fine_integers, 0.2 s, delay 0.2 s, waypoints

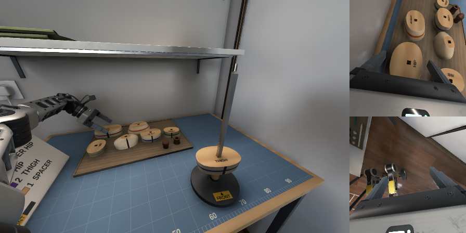R 287 -337 860, 0 0 -100, 0 -100 0, 110. L 438 619 809, 52 -49 -70, -69 -73 0, 110. Base. Head 28 24. Camera 121 44 1106, 81 43 -41, 47 -88 0
28731,-33684,86036,31413,5,8,11000,43814,61920,80881,24690,-9796,10356,11000,0,0,0,4891,4174

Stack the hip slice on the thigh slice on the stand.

28742,-33692,86024,31413,3,6,11000,43871,61936,77861,24795,-9640,10390,11000,14,-9,-2,4896,4193
